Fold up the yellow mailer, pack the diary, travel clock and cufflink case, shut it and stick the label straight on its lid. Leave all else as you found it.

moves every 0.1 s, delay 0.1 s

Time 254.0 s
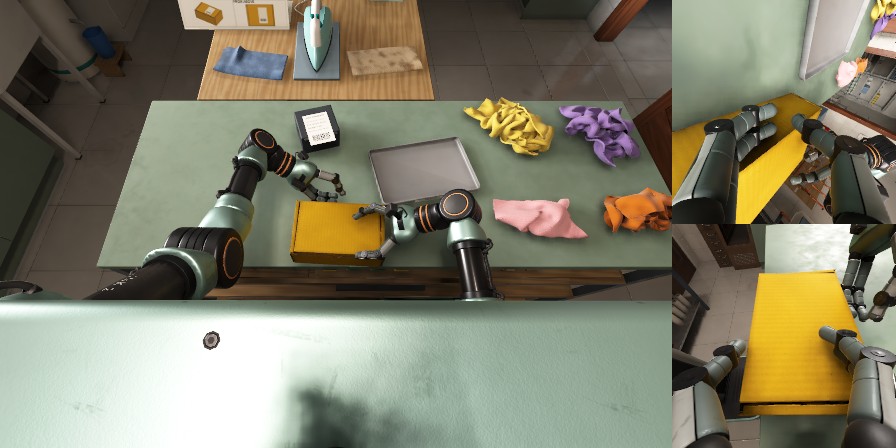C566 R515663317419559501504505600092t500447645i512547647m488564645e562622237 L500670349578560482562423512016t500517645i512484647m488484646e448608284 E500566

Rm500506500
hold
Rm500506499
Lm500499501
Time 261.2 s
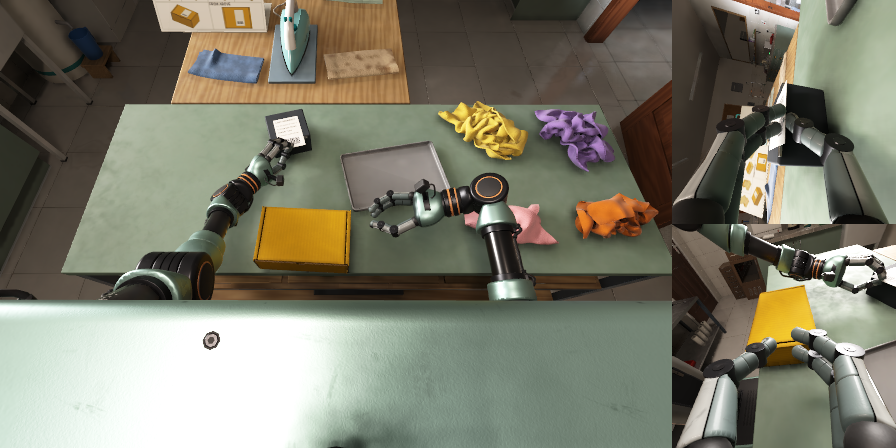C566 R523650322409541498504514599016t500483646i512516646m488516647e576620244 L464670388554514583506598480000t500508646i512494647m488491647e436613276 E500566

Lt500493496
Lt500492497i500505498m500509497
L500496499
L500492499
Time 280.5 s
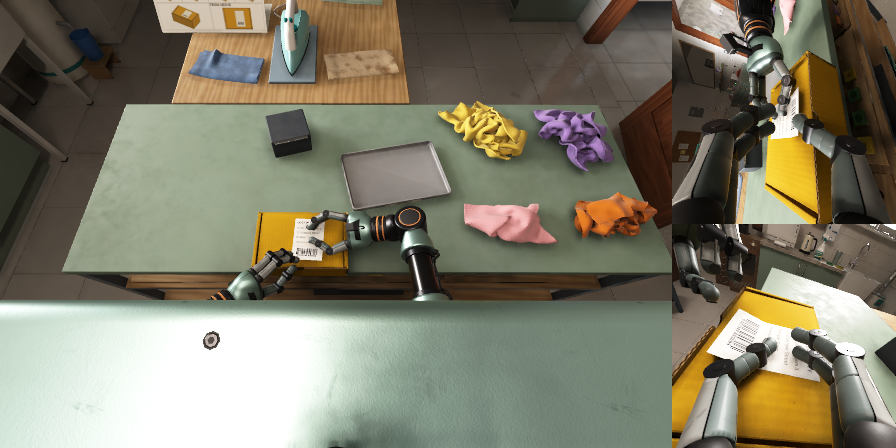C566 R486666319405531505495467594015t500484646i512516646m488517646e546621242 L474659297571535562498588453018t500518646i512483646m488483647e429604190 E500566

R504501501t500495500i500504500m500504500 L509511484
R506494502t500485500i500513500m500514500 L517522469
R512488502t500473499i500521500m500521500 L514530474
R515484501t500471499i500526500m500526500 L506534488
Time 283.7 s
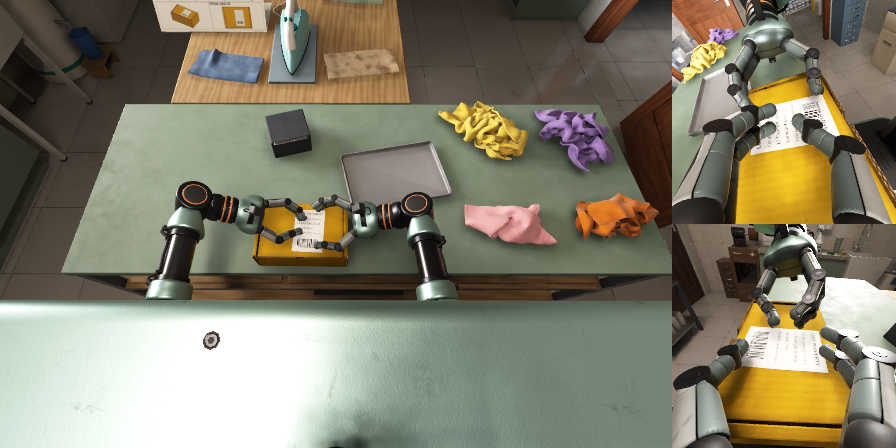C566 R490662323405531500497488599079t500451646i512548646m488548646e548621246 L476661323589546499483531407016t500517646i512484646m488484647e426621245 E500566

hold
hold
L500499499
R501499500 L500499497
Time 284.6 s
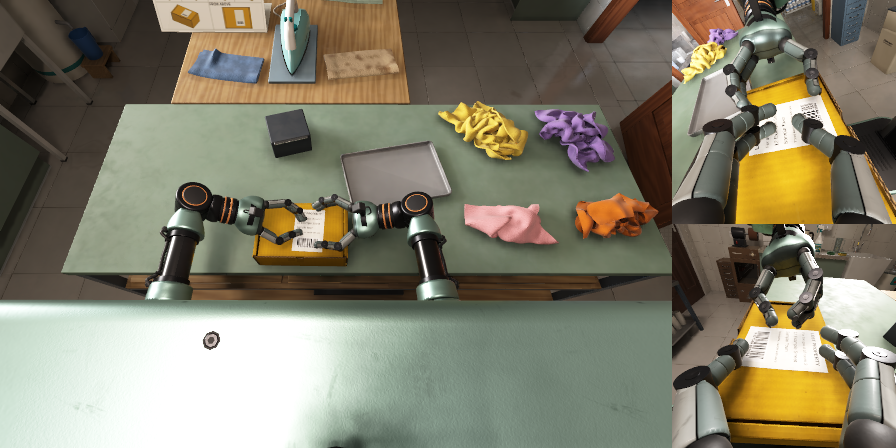C566 R490662323405531500497488599079t500451646i512548646m488548646e549621246 L476661323589546500483532407016t500517646i512484646m488484647e426621244 E500566

R500505497503500500500 L521508497502502500500
R500507497 L516510497502502500500
R501508498 L506509498
R500508499 L501509499
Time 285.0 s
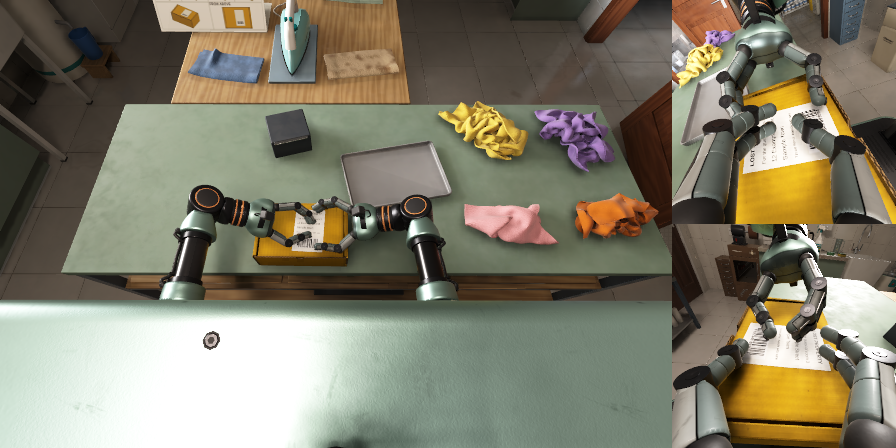C566 R489665322405531501496486599079t500451646i512548646m488548646e548621246 L482665322588547499481534408016t500517646i512484646m488484647e432622245 E500566

R500507499 L500508500
R500507499 L499508500
L498507501
Rt500498499 L494507502t500504501
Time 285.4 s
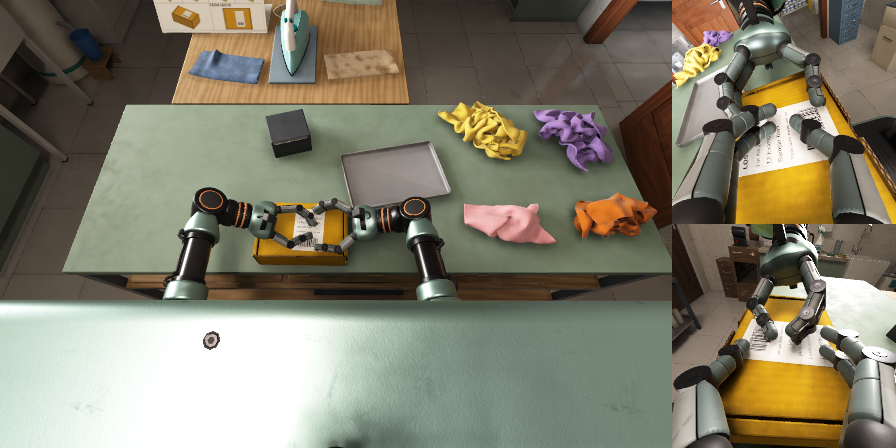C566 R490666324405530501496486599078t500453646i512548646m488548646e549621250 L482666323589546498481534408013t500514644i512484646m488484647e432622247 E500566

Rt500497499 L489506502
L484506502t500505502
L483506501t500506502
Rt500498500 L484506500t500507502
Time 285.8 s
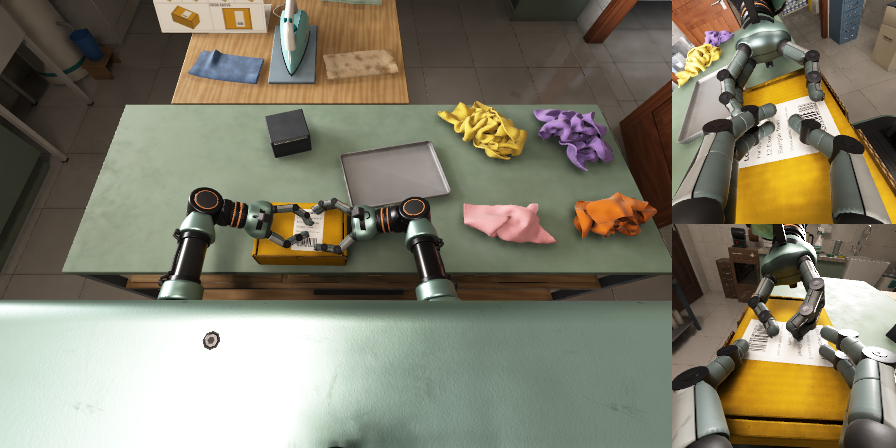C566 R489666323405530501497486599079t500451645i512548646m488548646e548621249 L479666323589545499481534408013t500513644i512484646m488482647e428621247 E500566

Rt500499500i500499500m500499500 L485506500t500511502i500498500m500500499
Rt500505500i500496500m500495500 L489506500497498502500t500512503
R500506500502500499500t500512500i500491500m500490500 L493506500495497502500t500515503i500496500m500498499
Rt500523498i500483499m500482499 L496506499495498502500t500516503i500496500m500496499
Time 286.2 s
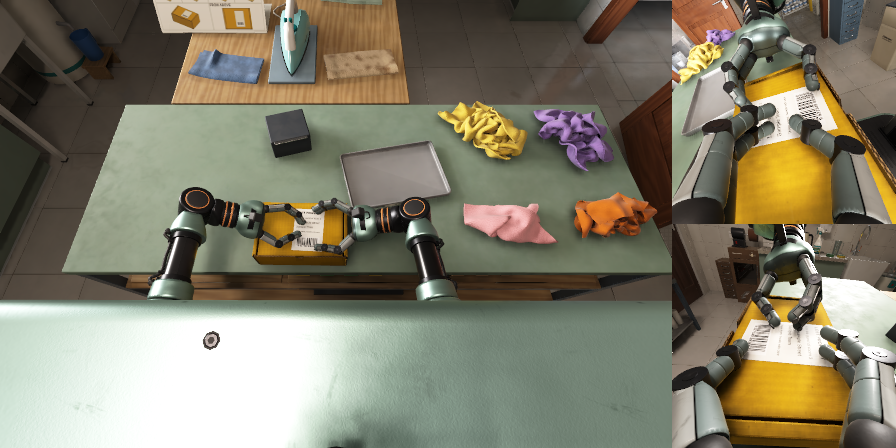C566 R489666323405530501497486599078t500452645i512546646m488547646e549621248 L475666323589545499483532407016t500515644i512482646m488482646e426621247 E500566

R500506500502499498500t500534494i500476497m500474497 L496506499494498502500t500518503i500496500m500495500
R500506500502499498500t500532493i500477496m500472496 L497506499495498502500t500521503i500496500m500494500
Rt500517495i500485497m500477496 L497506498496498502500t500522503i500496500m500493501
Rt500501500i500498500m500485498 L497507496496498502500t500523502i500495500m500494500
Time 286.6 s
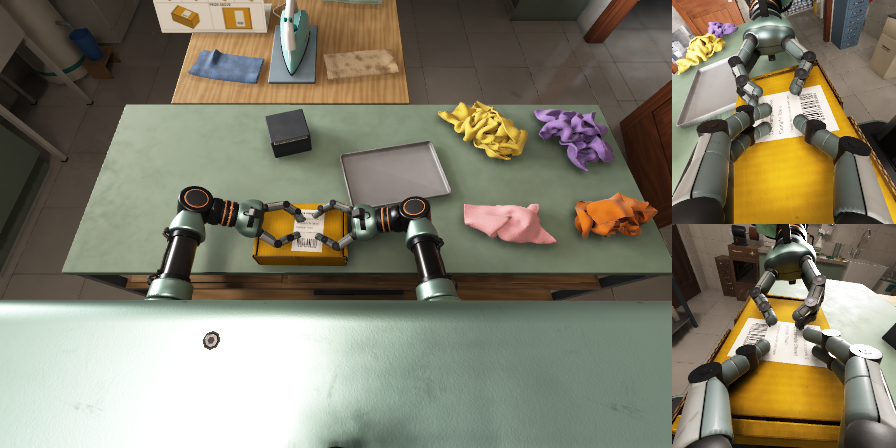C566 R489666324405530502496482598033t500481641i512524644m488538646e549621248 L475666323589546499485527405025t500520644i512478646m488478646e426621247 E500566

R500506494499499498500t500488505i500508503m500492500 L497507495497499501500t500524502i500495500m500496500
R500506494500499498500t500478506i500515503m500499500 L497507494497499501500t500526502i500495500m500497500
R500505494t500484505i500510503m500496501 Lt500527502i500495500m500496501
R500505496499499499500t500489503i500506501m500494500 L498507495498500502500t500527501i500495500
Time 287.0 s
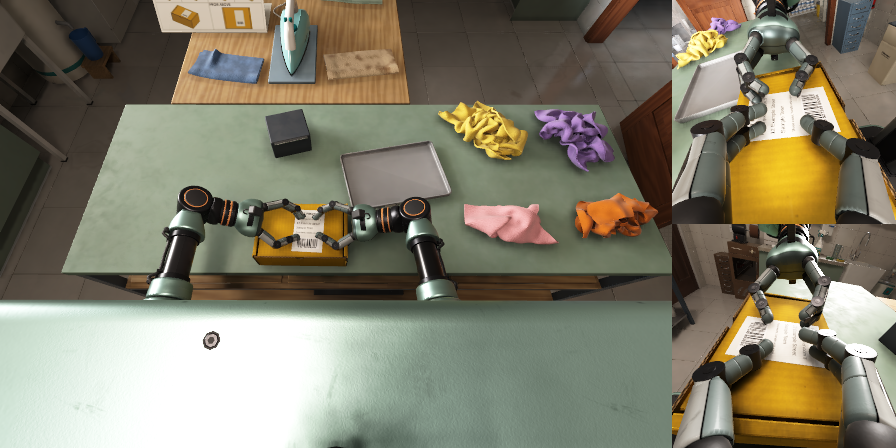C566 R489667323405530503496479598039t500476643i512529646m488537647e549621247 L474666324589545499488522403040t500529644i512472647m488472646e426621247 E500566

R500505496t500493502i500499500m500495500 L498507495498499502500t500528500i500495500m500495500
R500505496500499499500t500494502i500498500m500494500 L499508495498499502500t500526500i500495500m500496500
R500505496501499499500t500499501m500497499 Lt500526499i500494500m500494500
R500505496502499499500t500507499i500492498m500491498 L498508494499500502500
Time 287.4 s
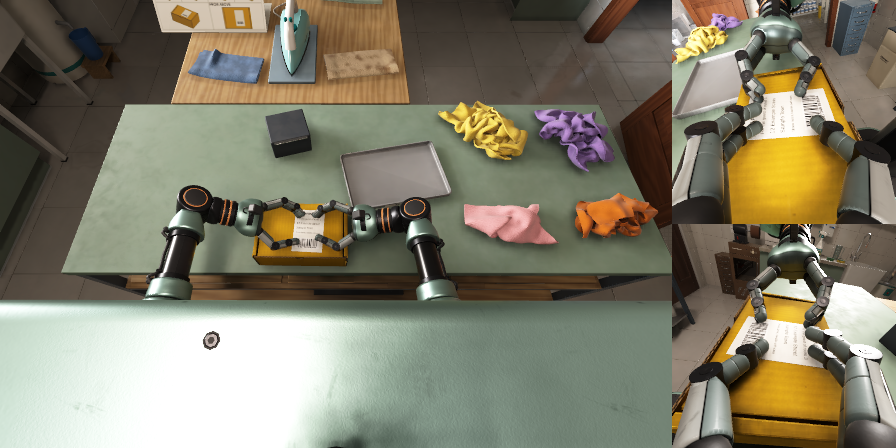C566 R490666323405530502495479598040t500475644i512530646m488534647e549621248 L475666324589546499490518402056t500540644i512467647m488467647e426621247 E500566

R500505497502499498500t500516495i500485496m500484496 Lt500523499i500494500m500494500
R500505498503499498500t500525490i500477493m500476494 L498508495500500501500
R500505499503499499500t500524489i500480494m500475493 L499508496500500501500t500519499i500494500m500494500
R500504497502499499500t500516493i500485495m500475493 L499508496t500517499
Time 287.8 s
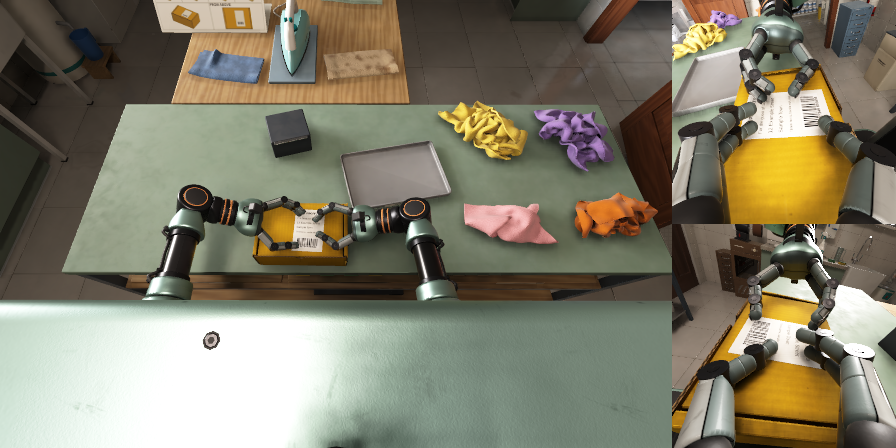C566 R489667323405530502494474596009t500494638i512513642m488527645e549621248 L474666324589545498490515402070t500548645i512461647m488461647e426621248 E500566

R501505495502498499500t500504501i500494500m500480495 L499508495501500502500t500517499i500494500m500494500
R501505494502498499500t500495506i500499502m500486497 L499508494501499502500t500515499i500496500
R501505495503498498500t500481511i500509506m500501502 Lt500517498i500495500m500494500
R501505495504498498500m500499502 L499508495501500501500t500514498i500496500m500494500
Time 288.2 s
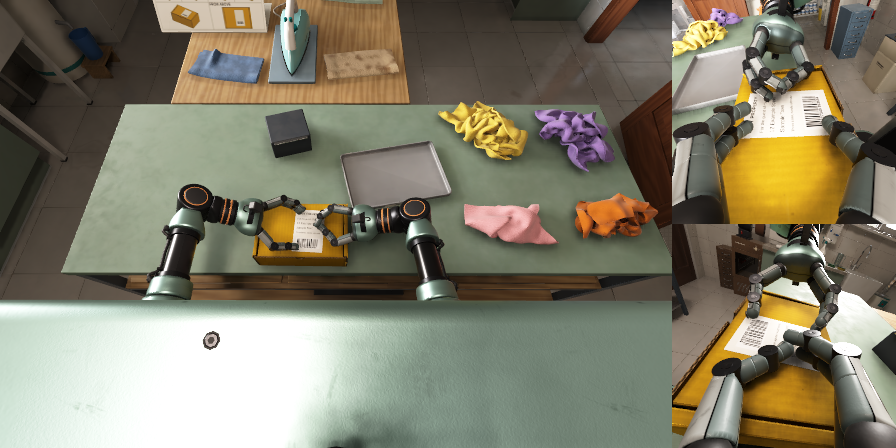C566 R489667323405530502492468594000t500499638i512508642m488520645e549621247 L474666324589546498491513401080t500552645i512455647m488456647e426621247 E500566

R500505496503498499500 L500508495t500513498
R499504498501499499500m500496500 L504507496t500508499
Rm500495500 L510507496501500502500t500503500
Rt500492503m500494500 L514507496t500494501i500502500m500502500
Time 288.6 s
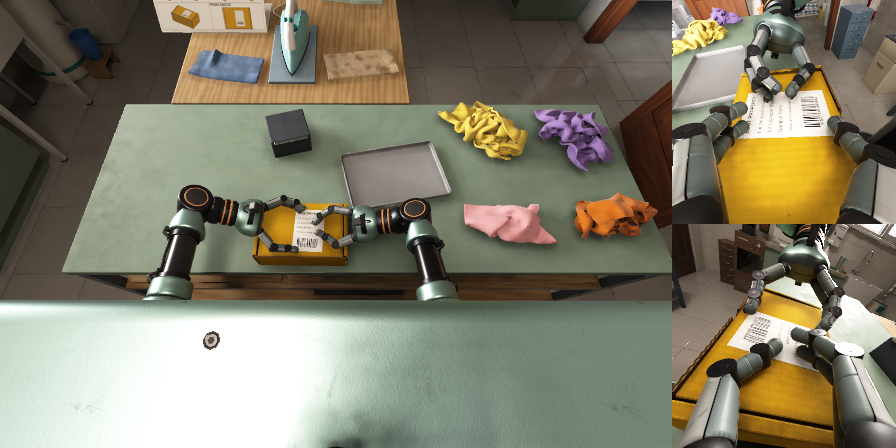C566 R490667323405531502490464593011t500490643i512516647m488521647e549621247 L475666324589546498491513401090t500559644i512452647m488451647e427621248 E500566

Rt500490503m500493499 L516507497t500486501i500505500m500506500
Rt500489503m500493499 L516507498t500482501i500507500m500509500
Rt500488504m500493499 L515507498t500483501
Rt500488504m500493499 L511507499t500488501i500503500
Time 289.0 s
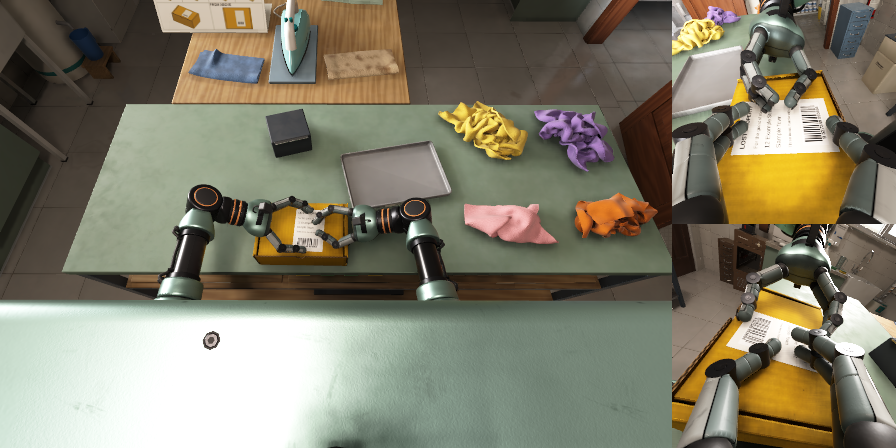C566 R490667323405531502490464593012t500488643i512516647m488518647e549621248 L481666323589546498491513401080t500552645i512457647m488453646e432622247 E500566

Rt500488504m500493498 Lt500492501
Rt500487504 Lt500494501i500499500m500504501
Lt500496501i500498500m500503501
R502504497t500487504 L504505500t500497501i500497500m500502501
R505495497t500486504 L502495499m500501501
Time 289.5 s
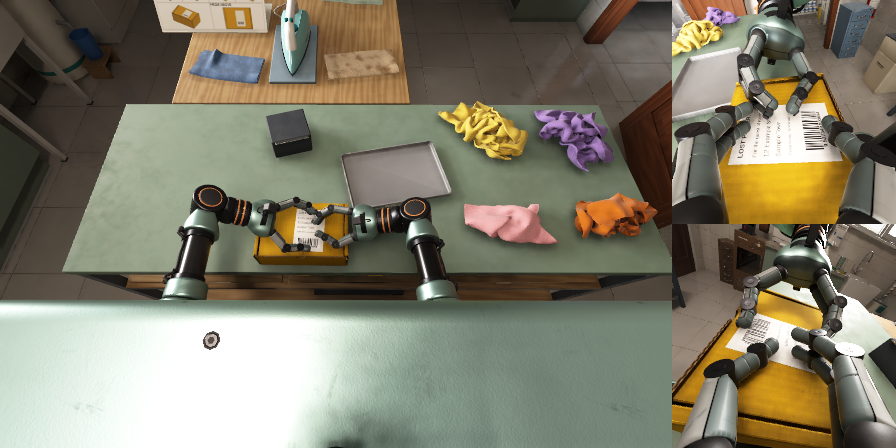C566 R490666323405530502490464593013t500485645i512516647m488515647e549621248 L482666323588547498490513401078t500551645i512458647m488454646e432622247 E500566

R510486496t500483503i500504500m500501499 L497484500500498500500t500496500i500499500m500502500
R519481494497501495500t500478500i500512500m500514501 L484477505496495502500t500491500i500504500m500506500
R528482490495502491500t500485498i500520500m500524501 L470478507492491504500t500489500i500507500m500508500
R535482487493502488500t500485498i500525500m500529501 L461478509489487505500t500498500i500503500m500503500
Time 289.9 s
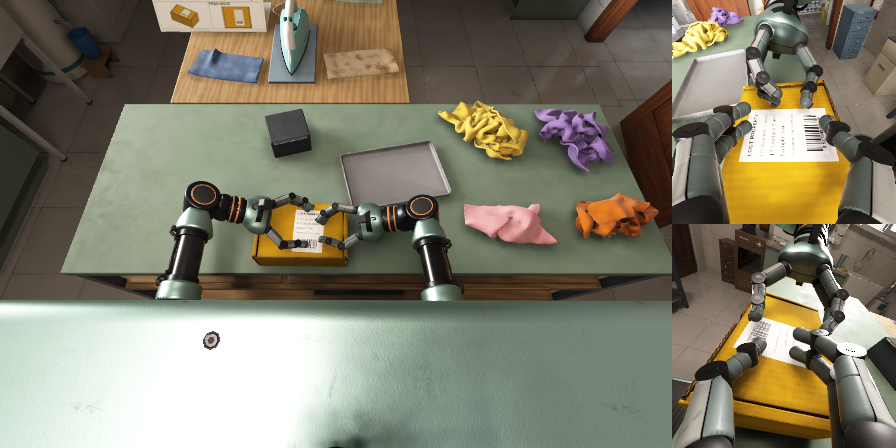C566 R496660321407536502489468594038t500465648i512522647m488519646e552622240 L477659324587549500495509400071t500545646i512458647m488458647e425621244 E500566

R523488491495502492500t500488498i500523500m500525500 L473486506492491503500t500493500i500509500m500509500
R509496497t500492499 L490494503t500488500i500512500m500512500
Lt500488500i500512500m500512500
Lt500489500i500505500m500505500
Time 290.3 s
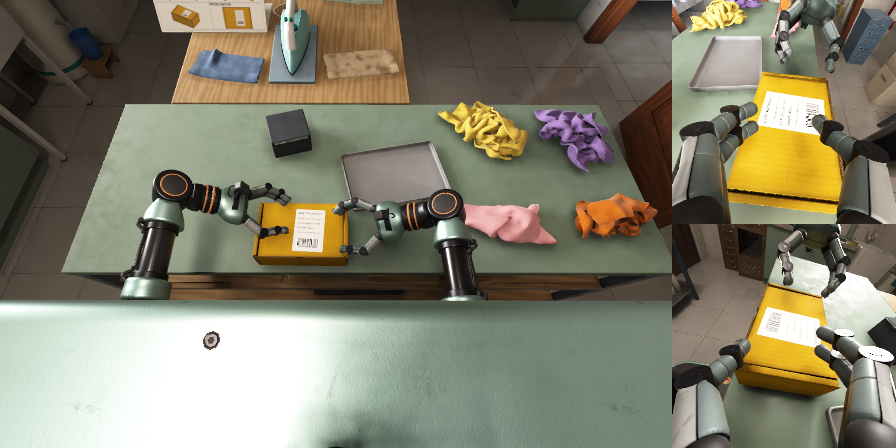C566 R504657318411545502489474596077t500452645i512546647m488546647e557622238 L468655327585552504506500400050t500535646i512468647m488468647e419619245 E500566

Ri500501500 Li500504500m500504500
Lt500497499i500503499m500503499
R503498497500500499500 L497497499499499500500t500499500i500501500m500501500
R511494495498501497500 L489493502497496502500i500501500m500501500
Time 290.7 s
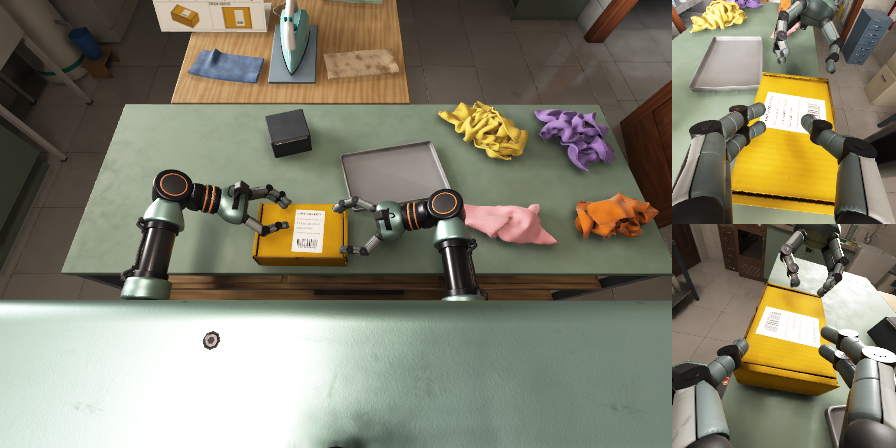C566 R504657318410544502489474596079t500451645i512548647m488547647e557622238 L468655327585552504506499400037t500527645i512473646m488473646e418619245 E500566

R521490493495502493500 L479488505493493503500
R533485489493503489500 L466481509489488504500m500501500
R541482487492504487500 L456475513487484505500
R544480486492505485500 L453473514487483505500
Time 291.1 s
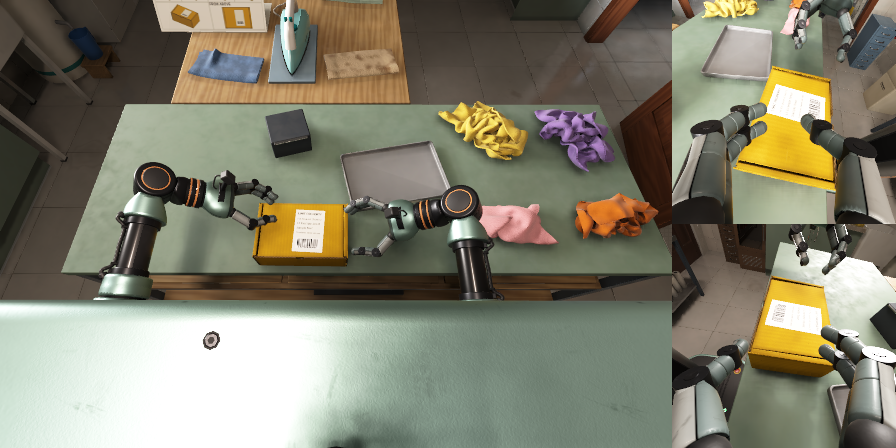C566 R516652315417556501490484598079t500451645i512548647m488548647e567622234 L456648330581558509520487403037t500527646i512474647m488474647e405614245 E500566

R542480486492506485500 L453473515487483504500
R536484488493505488500 L453474515488482503500
R531486490494504490500 L452474515488481503500
R525489492496504492500 L452474514488481503500
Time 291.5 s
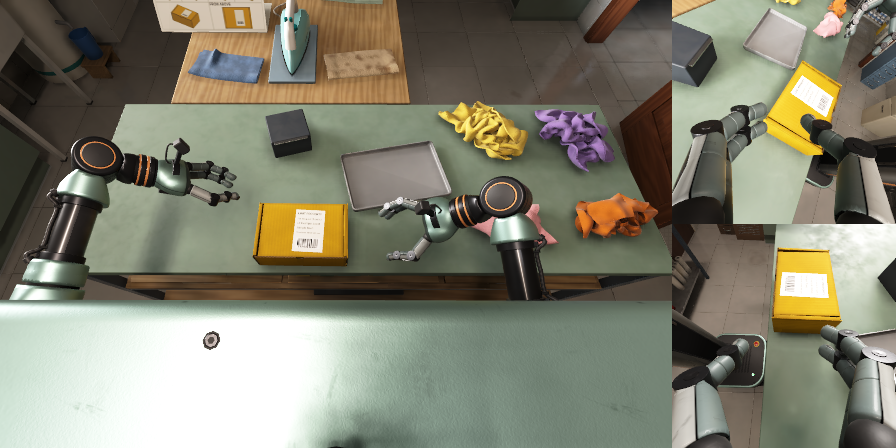C566 R533645310430572500496496600079t500451645i512548647m488548647e585618232 L434637338574565518546471416037t500527646i512474647m488474647e387601248 E500566

R517492494497503494500 L453474514488481503500
R509496496 L452473514489480502500
L453474514490481501500
L453474515490481501500
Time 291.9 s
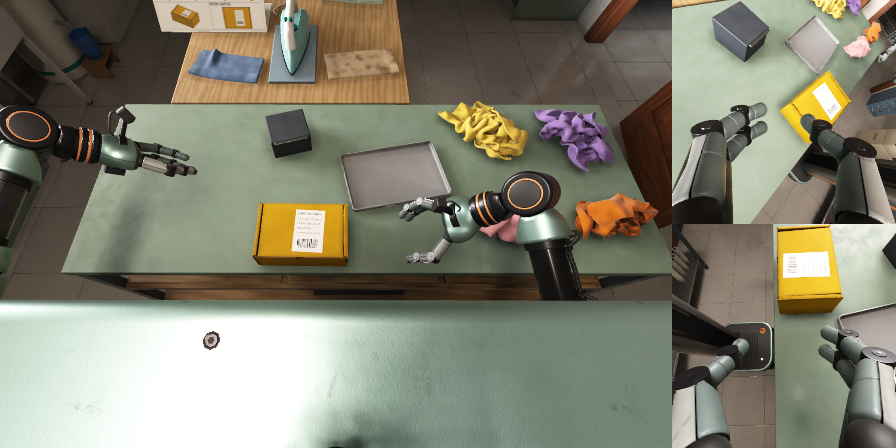C566 R539642308436577500500500600079t500451645i512548647m488548647e591616232 L413626345565572526569460440037t500527646i512474647m488474647e375587250 E500566

L453474515490480501500
L453474514491479501500
L456475513492480501500
L461477511493482501500
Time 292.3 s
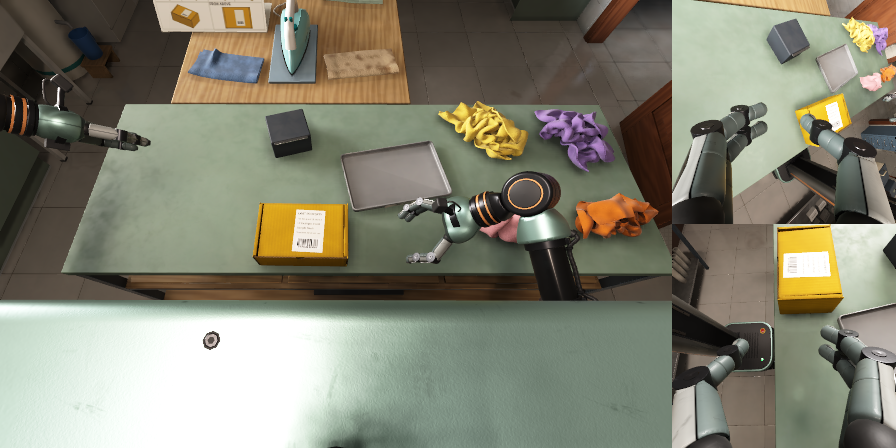C566 R539642308436577499499500600079t500451645i512548647m488548647e591616231 L391615352555577534583454470037t500527646i512474647m488474647e370577254 E500566

L467481509495485500500
L474485508496488500500
L483489505497492500500
L492494502
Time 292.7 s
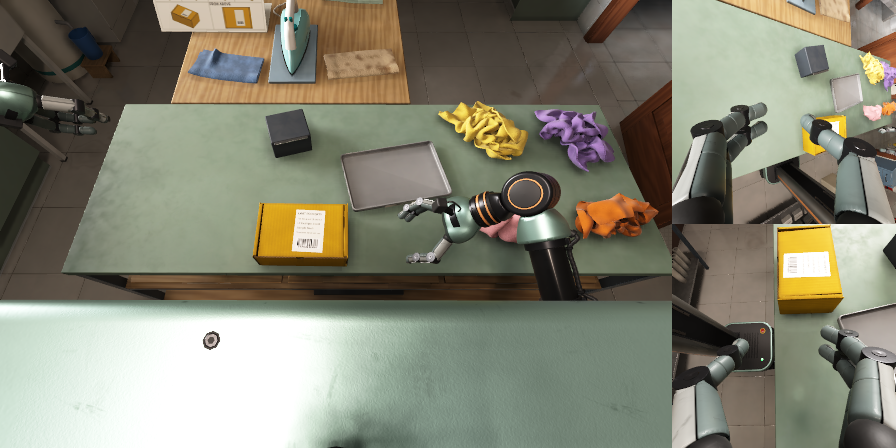C566 R539642308436577500499500600079t500451645i512548647m488548647e591616232 L378607356547579538587452491036t500527646i512474647m488474647e370575258 E500566

hold
L501499499
hold
hold
hold
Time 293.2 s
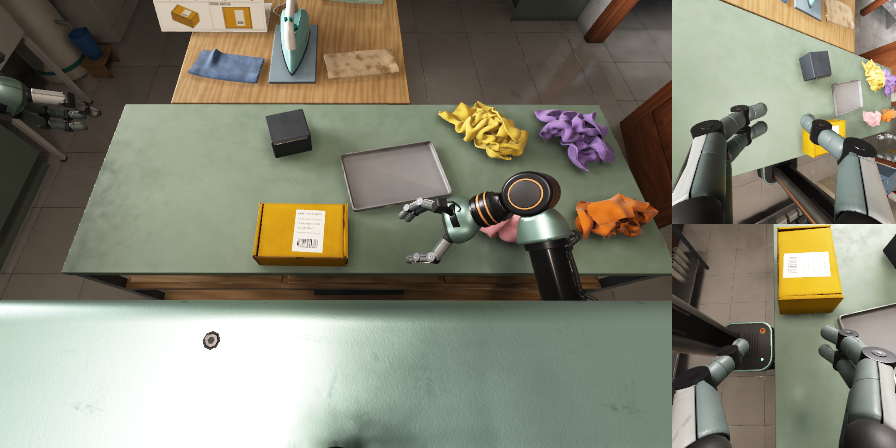C566 R539642308436577499499500600079t500451645i512548647m488548647e591616231 L376606357547580539588452493036t500527646i512474647m488474647e370575259 E500566

R501499499
L502498498
R501499498
hold
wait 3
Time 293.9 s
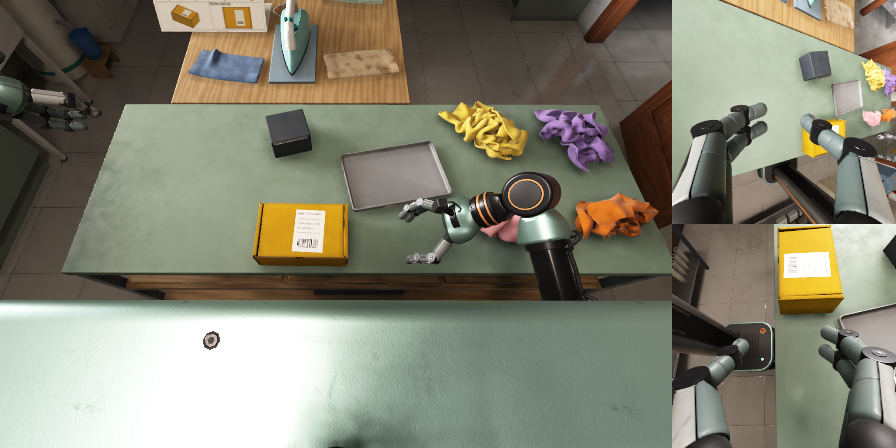C566 R539642307436577499499500600079t500451645i512548647m488548647e591616231 L376606357547580539588452493036t500527646i512474647m488474647e370575259 E500566

B500504500
B499511500
B499518500
B498524500
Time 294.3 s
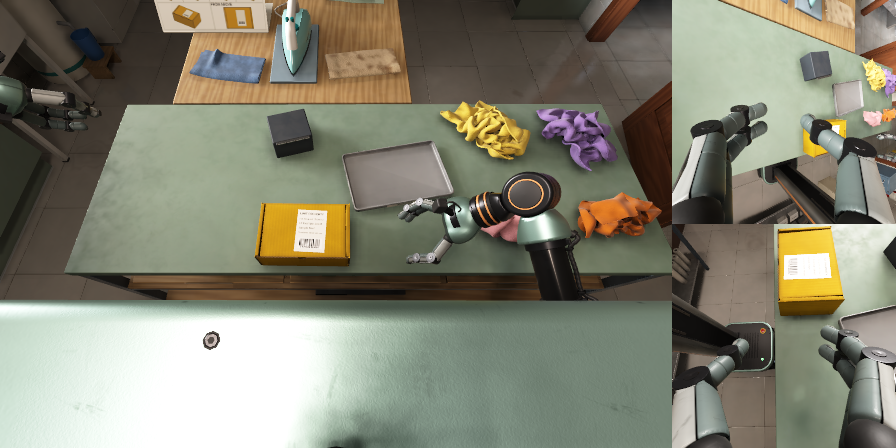C566 R539642307435576499499500600079t500451645i512548647m488548647e590616231 L376606357546580539588453493036t500527646i512474647m488474647e368575258 E500566

L496501498 B498530500
R498499499 B498536499
L499499498500499500500 B497542499
L500499499 B496548500
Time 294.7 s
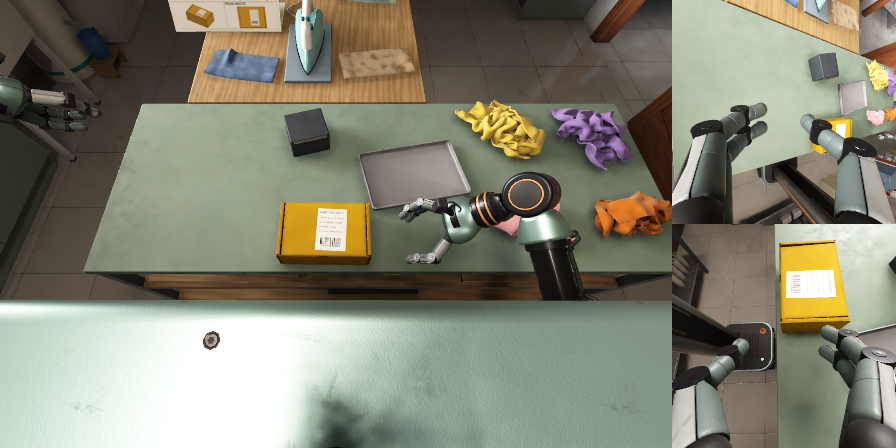C566 R539642307436576499499500600079t500451645i512548647m488548647e590615231 L376606356546580539588452494036t500527646i512474647m488474647e369574258 E500566

B497552500
B497556499
B496559499
B495563500
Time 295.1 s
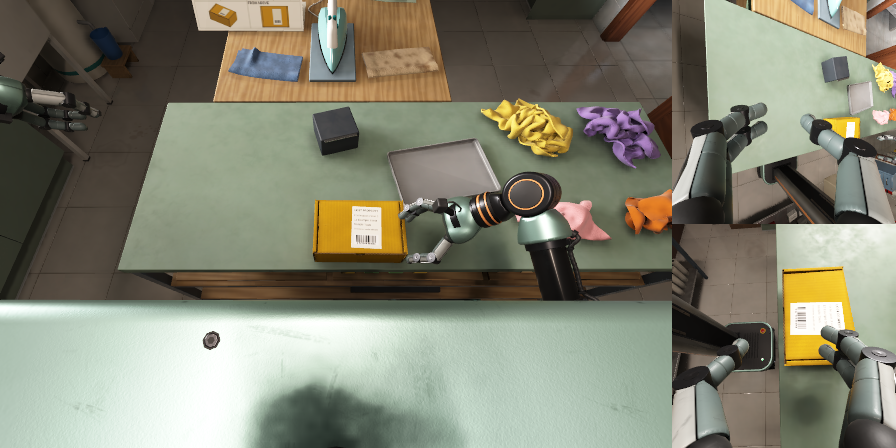C566 R539642307436577499499500600079t500451645i512548647m488548647e591615231 L376606356546580539588452494036t500527646i512474647m488474647e369574258 E500566

B495566500
B496568499
B496570499
B495571499
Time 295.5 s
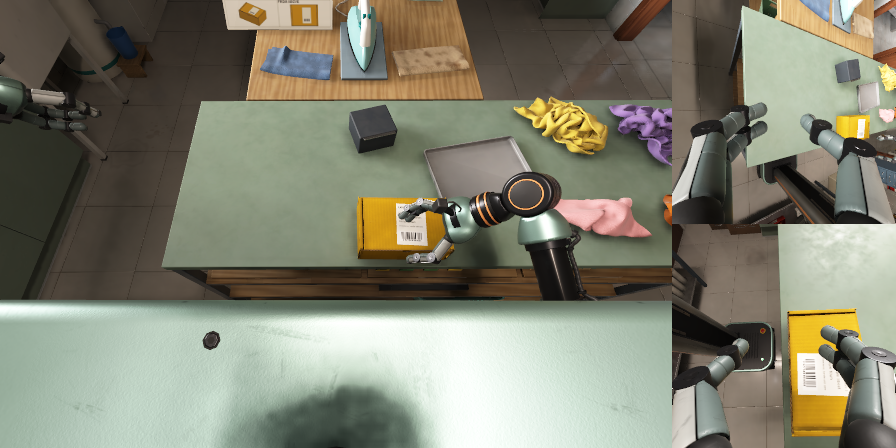C566 R540642308436577500499500600079t500451645i512548647m488548647e591615232 L376606357546580539588452494036t500527646i512474647m488474647e370574258 E500566

B495573499
B496571499
B495572500
B495571500
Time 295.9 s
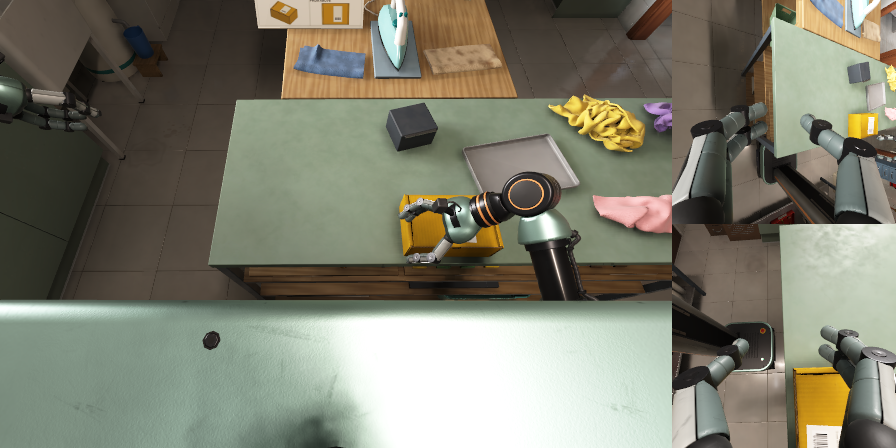C566 R539642307436577499499500600079t500451645i512548647m488548647e591615231 L376606356546580539588452494036t500527646i512474647m488474647e369574258 E500566

B495567499
B496566499
B496562500
B496558500
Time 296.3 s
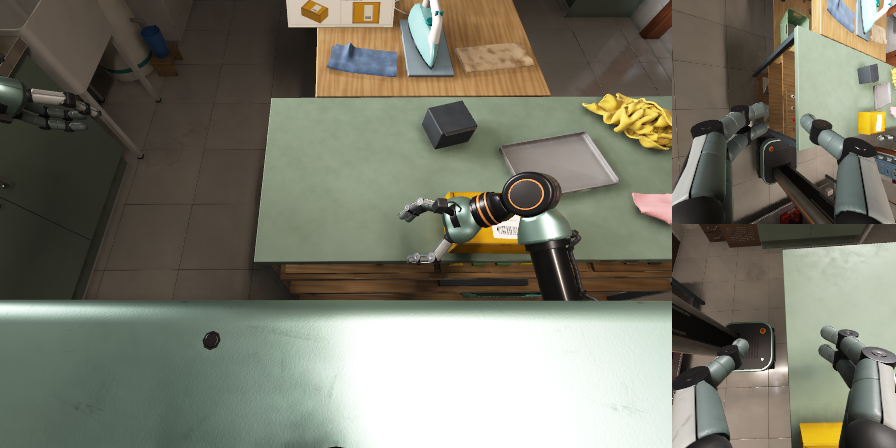C566 R540642307436577500499500600079t500451645i512548647m488548647e592615231 L376607357546580539588452494036t500527646i512474647m488474647e370574258 E500566

B496554499
B497549499
B497544500
B497540500
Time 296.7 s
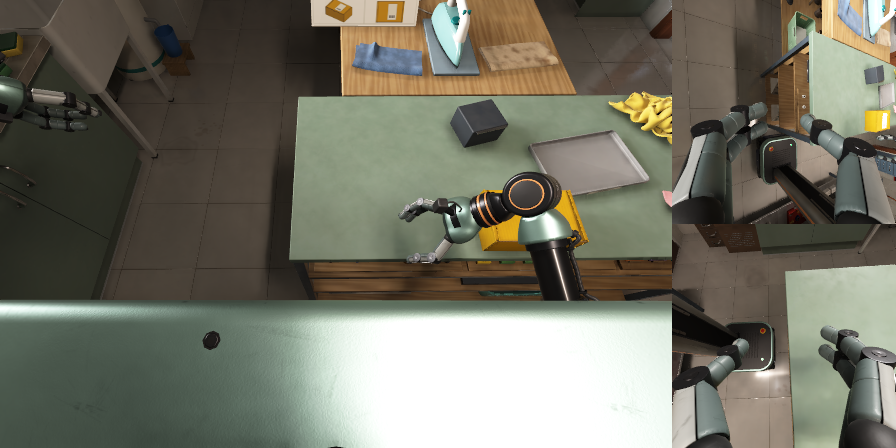C566 R540642307436577499499500600079t500451645i512548647m488548647e592615231 L377606357546580539588452494036t500527646i512474647m488474647e370574258 E500566

B498533499
B499527499
B499521500
B499514500
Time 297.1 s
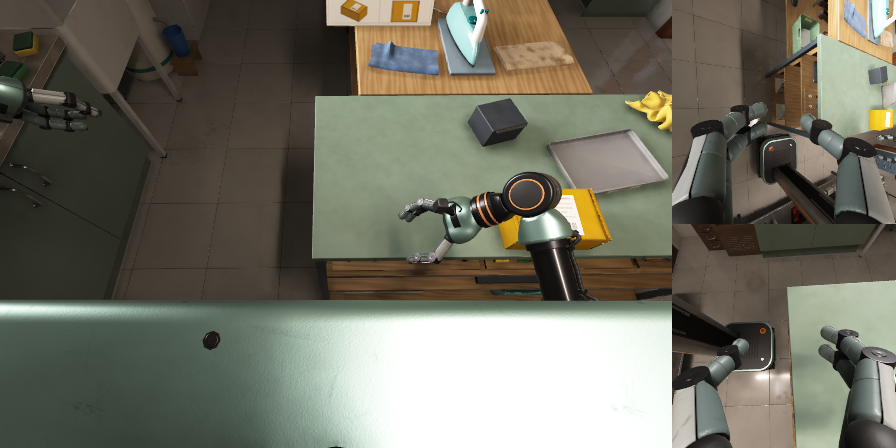C566 R540642307436577499499500600079t500451645i512548647m488548647e593615231 L377607357546580539588452494036t500527646i512474647m488474647e371574258 E500566

B499508500
B499503499
B499503495
B498507488
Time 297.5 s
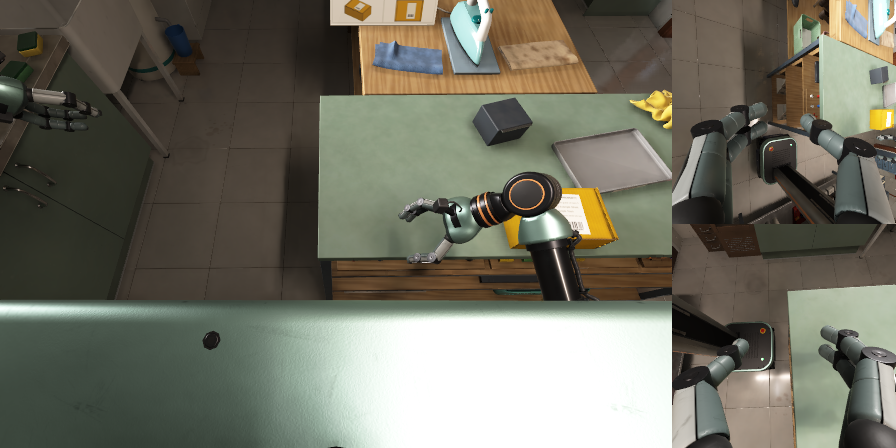C566 R540642307436577499499500600079t500451645i512548647m488548647e592615231 L376606357546580539588452494036t500527646i512474647m488474647e370574258 E500566

B497512480
B495516473
B494519467
B493523460
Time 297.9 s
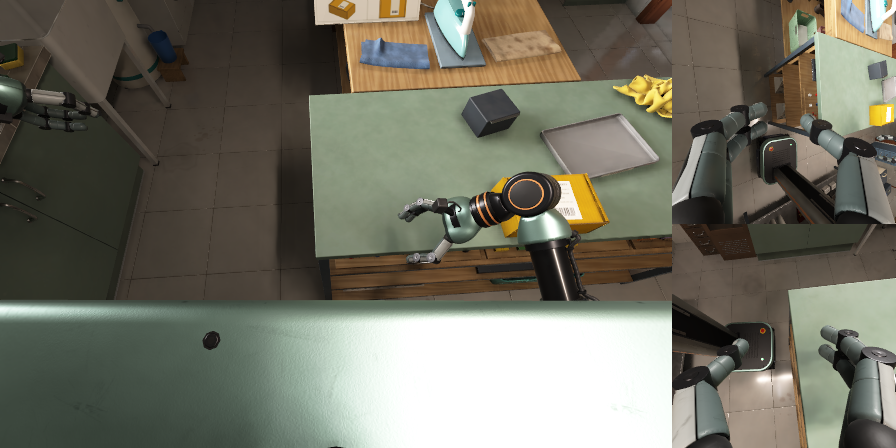C566 R539642307436577499499500600079t500451645i512548647m488548647e591615231 L376606356546580539588452494036t500527646i512474647m488474647e369574258 E500566

B493527454
B492530449
B491533443
B491536439
